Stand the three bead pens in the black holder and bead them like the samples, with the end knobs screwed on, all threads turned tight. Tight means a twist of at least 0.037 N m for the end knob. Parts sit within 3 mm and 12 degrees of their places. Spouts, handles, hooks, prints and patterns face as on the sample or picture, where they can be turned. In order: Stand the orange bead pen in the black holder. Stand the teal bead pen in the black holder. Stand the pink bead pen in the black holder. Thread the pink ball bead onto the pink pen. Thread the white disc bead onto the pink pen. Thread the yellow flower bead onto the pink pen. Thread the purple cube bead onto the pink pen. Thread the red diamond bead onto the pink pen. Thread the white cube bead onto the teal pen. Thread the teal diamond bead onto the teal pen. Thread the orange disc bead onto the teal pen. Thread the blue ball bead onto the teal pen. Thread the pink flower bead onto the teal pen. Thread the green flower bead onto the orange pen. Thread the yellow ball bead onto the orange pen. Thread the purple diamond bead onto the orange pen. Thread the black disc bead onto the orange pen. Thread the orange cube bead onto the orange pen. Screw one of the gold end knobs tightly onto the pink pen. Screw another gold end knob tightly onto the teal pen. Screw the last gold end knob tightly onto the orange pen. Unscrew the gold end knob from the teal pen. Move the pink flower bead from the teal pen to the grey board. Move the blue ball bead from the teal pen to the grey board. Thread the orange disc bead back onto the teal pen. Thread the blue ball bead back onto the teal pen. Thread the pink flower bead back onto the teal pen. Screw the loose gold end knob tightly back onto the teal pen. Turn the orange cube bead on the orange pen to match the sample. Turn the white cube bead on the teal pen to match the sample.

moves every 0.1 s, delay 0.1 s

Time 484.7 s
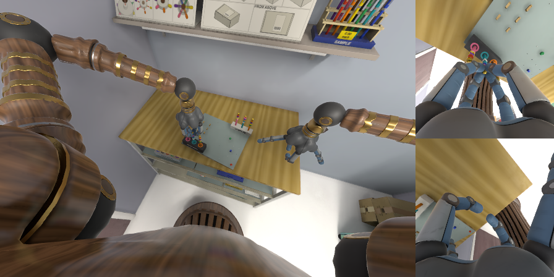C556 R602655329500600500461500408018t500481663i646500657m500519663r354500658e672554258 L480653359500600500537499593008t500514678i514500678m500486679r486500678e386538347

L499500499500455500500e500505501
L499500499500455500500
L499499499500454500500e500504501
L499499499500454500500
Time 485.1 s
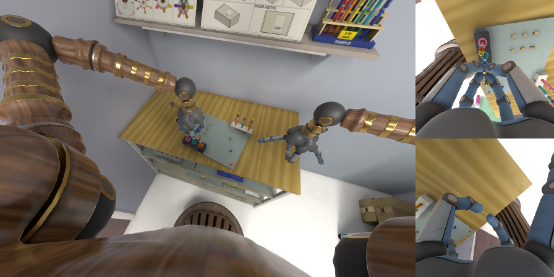C556 R602655329500600500461500408018t500481663i646500657m500519663r354500658e672554258 L480653359500600501468500595008t500514678i514500678m500486679r486500678e385540347

L500500499500455500500e501504502
L500500499500455500500
L499499499500455500500e500504501
L499499499501455500500
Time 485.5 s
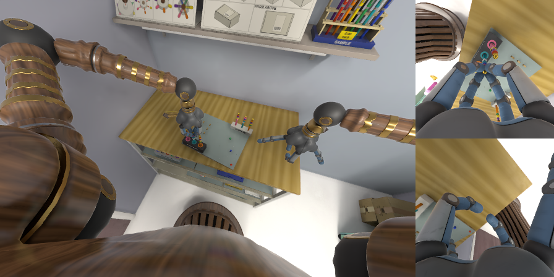C556 R602655329500600500460500408018t500481663i646500657m500519663r354500658e671554258 L480653359500600501414500551008t500514678i514500678m500486679r486500678e385542347

L499499499501455500500e500505501
L499500499500455499500
L499500499500455499500e498506500
L500499499500454500500
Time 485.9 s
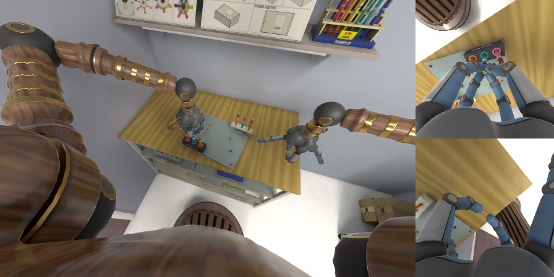C556 R602655329500600500461500408018t500481663i646500657m500519663r354500658e671554258 L480653359500600501401500484008t500514678i513500678m500486679r486500678e384544347

L500499499500454500500e501505502
L499500499500454500500
L499500499500454500500m500508496r505500498e500505501
L499500499500453499500
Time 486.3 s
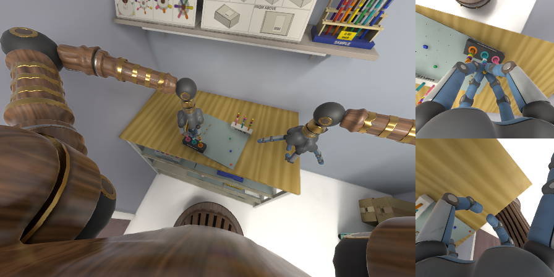C556 R602655329499600500460500408018t500481663i646500657m500519663r354500658e671554258 L480653359499600500436500423008t500514678i513500678m500486679r486500678e383546347

L499499499501453499500e500506500
L499499499500453500500
L499499499500453500500e501507501
L499500499500453500500
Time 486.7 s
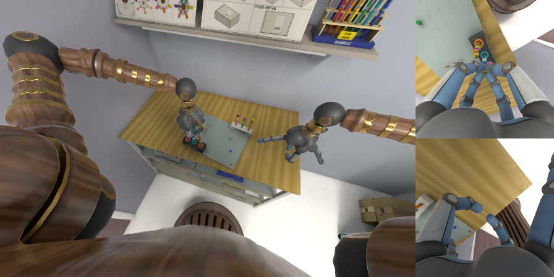C556 R602655329500600500461500408018t500481663i646500657m500519663r354500658e672554258 L480653359499600500504500400007t500514678i513500678m500486679r486501679e383549347

L500499499500453499500e499506500
L499499499501453499500
L499500499501453500500e498507500
L499500499500453500500
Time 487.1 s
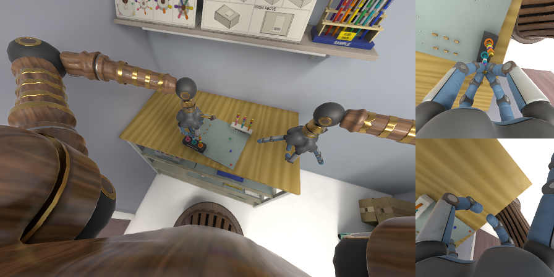C556 R602656329499600500460500408018t500481663i646500657m500519663r354500658e672554258 L480653358500600500570500428007t500514678i513500678m500486679r486501679e381552346

L499499499500454500500e499507500
L499500499500469499500
L500500499500488499500
hold
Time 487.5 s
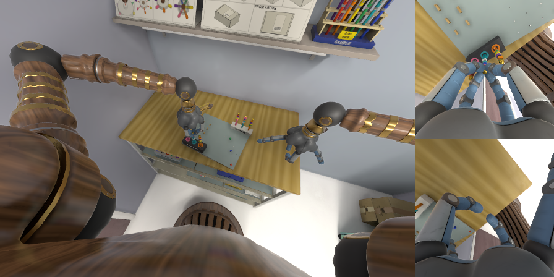C556 R602655329500600500461500408018t500481663i646500657m500519663r354500658e671554258 L480653359500600500597500476007t500514678i513500678m500486679r486501679e380554346

Lt500497499i496500498m499506497r503500498
L499499499
Lt500498499i497500498m499505497
Lt500499499i499500499m500502499r501500499
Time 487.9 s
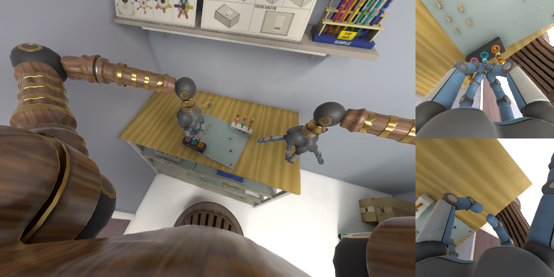C556 R602655329500600500461500408018t500481663i646500657m500519663r354500658e671554258 L480653359500600500597500476008t500514679i514500679m500486679r485501678e380554346

Lt500500499i501500500m501500500r500499500
Lt500501499m500499500r499500500
Lt500502500i502500500m500498500r498500500
Lt500502500i502500500m500497500r497500500
Lt500502500i502500500
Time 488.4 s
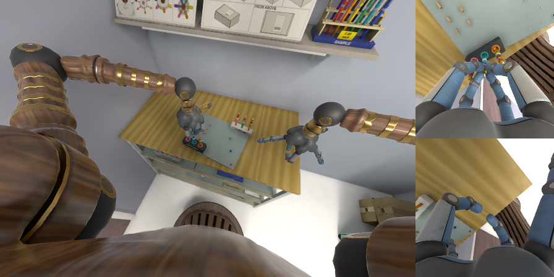C556 R602655329500600500461500408018t500481663i646500657m500519663r354500658e672554258 L480653359500600500597500476011t500516678i515500679m501485679r484501678e380554346

Li502500500m500497500
L499500499500501500500t500501500i502500500
L499500499500516500500
L500499499500535500500e506493503
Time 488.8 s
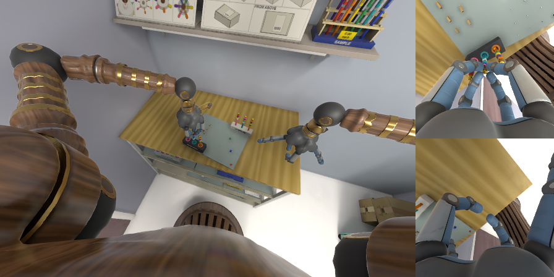C556 R602655329500600500461500408018t500481663i646500657m500519663r354500658e672554258 L480653359500600499596500472016t500518678i518500679m501482679r482501679e380554346

L500499499500544500500
L499499499500545500500r500499500
L499500499500545500500e505495502
L499499499500545500500
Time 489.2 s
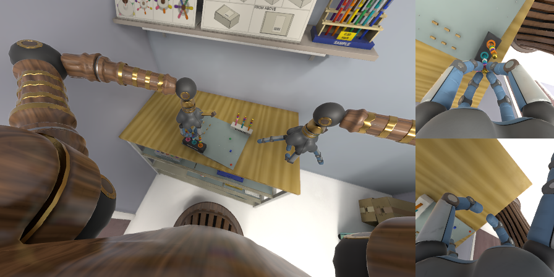C556 R602656329499600500460500408018t500481663i646500657m500519663r354500658e671554258 L480653359500600500558500419016t500518678i518500679m501482679r482500679e382551347

L499499499500546500500e505494502
L499499499500546500500
L499499499500545500500
L499500499500545500500e503496501
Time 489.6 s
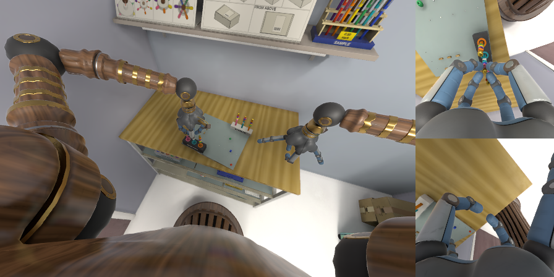C556 R602656329500600500460500408018t500481663i646500657m500519663r354500658e671554258 L480653359499600500491500400017t500518678i518500679m501482679r482500679e382549347

L499499499500546501500
L499499499500547501500e504495502
L500499499500547500500t500501500
L500500499500546500500e505496502
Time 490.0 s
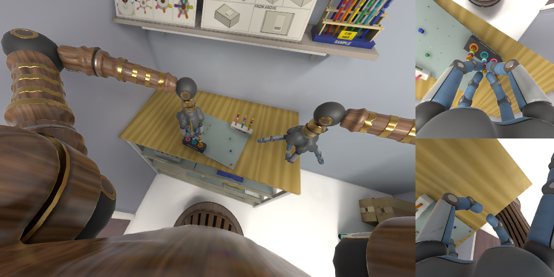C556 R602655329500600500461500408018t500481663i646500657m500519663r354500658e671554258 L480653358499600500428500431017t500518678i518500679m501482679r482500679e383546347

L499500499500545500500
L499499500500545500500
L499499499500546501500e505496502
L499499499500546501500
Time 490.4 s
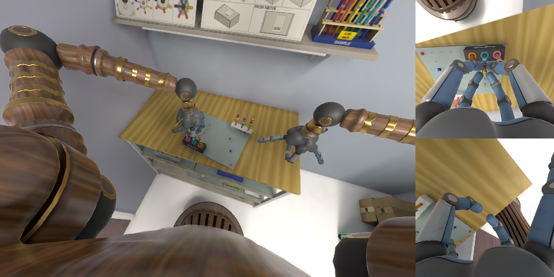C556 R602655329500600500460500408018t500481663i646500657m500519663r354500658e672554258 L480653359499600501400499495017t500519678i518500679m501482679r482500679e384543347

L499499499499545500500e504497501
L499499499499545500500
L499499499500545500500e504496501
L499500499500545500500
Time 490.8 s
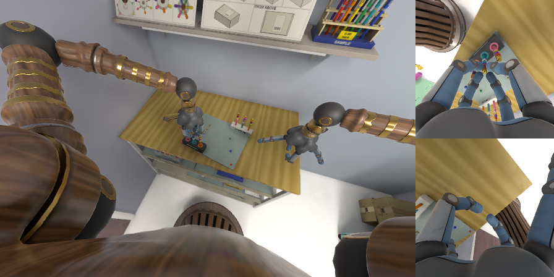C556 R602655329500600500461500408018t500481663i646500657m500519663r354500658e671554258 L480653358499600500421499561017t500519678i518500679m501482679r482500679e385541347

L499499499500546500500e503498501
L499499499500546500500
L499500499500545500500e503497501
L499500499500545500500
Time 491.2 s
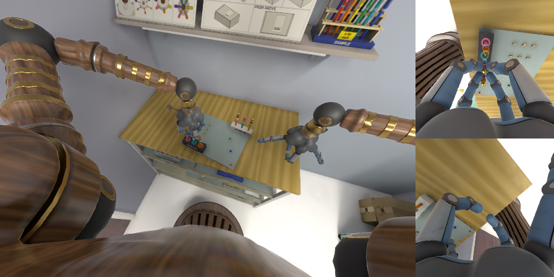C556 R602655329500600500460500408018t500481663i646500657m500519663r354500658e671554258 L480653359500600501480499598017t500519678i518500679m501482679r482500679e386540347

L499499499500545500500e502497500
L499499499500545500500
L499499499500546500500e503499501
L499499499500546500500
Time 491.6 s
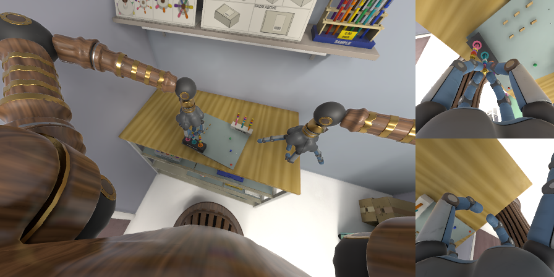C556 R602655329500600500461500408018t500481663i646500657m500519663r354500658e671554258 L480652359500600501548499588017t500519678i518500679m501482679r482500679e386538347

L499499499500545500500e503499501
L499499499499538500500
L500499500500528500500i499500500m499502500
L500500500500517500500t500496500i495500500m499505500r504500500e501499501
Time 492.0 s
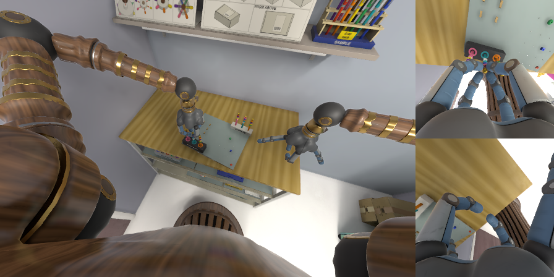C556 R602655329500600500460500408018t500481663i646500657m500519663r354500658e671554258 L480653359500600500590500543017t500519678i518500679m501482679r482500679e386538347

L499500499500509500500m500506500
L499499499500490500500t500496500i495500500r505500500
L499499499500468499500t500496500i496500500r504500500e499502500
L499500499500457499500t500498499i496500498m500505497r504500498
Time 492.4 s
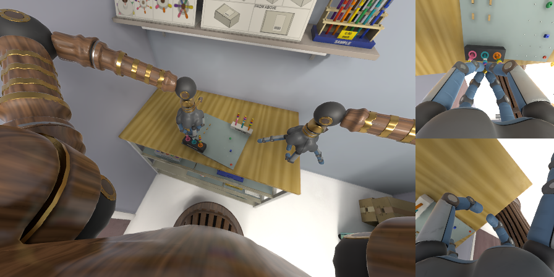C556 R602655329500600500461500408018t500481663i646500657m500519663r354500658e671554258 L480652359500600500589500545010t500515679i515500679m500486680r485500679e386537347

L499500499501455500500t500496497i492499495m499509495r507501495
L499500499501455500500e500504501
L500499499500454500500m499507496
L500499499500454500500i494499496r506500497e501503502
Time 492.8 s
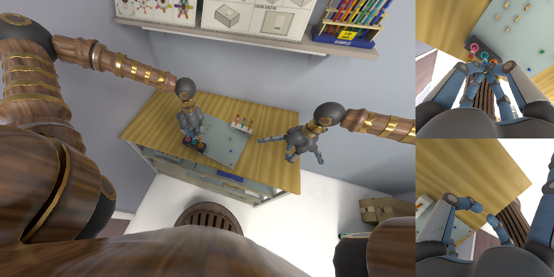C556 R602655329500600500460500408018t500481663i646500657m500519663r354500658e672554258 L480653359500600501539499592008t500515678i513500678m500487679r486500678e386539347

L499500499500455500500
L499500499500455500500i494500497m501506497e500502501
L499499499501455500500
L499499499501455500500
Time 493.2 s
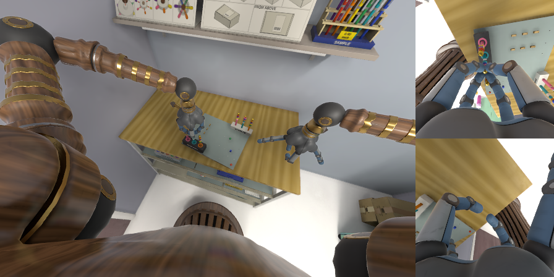C556 R602655329500600500461500408018t500481663i646500657m500519663r354500658e672554258 L480653359500600501470499595008t500515678i513500678m500487679r486500678e385540347

L499500499500455500500e499504501
L499500499500454500500
L500499499500454500500
L499499499500455500500e499504501
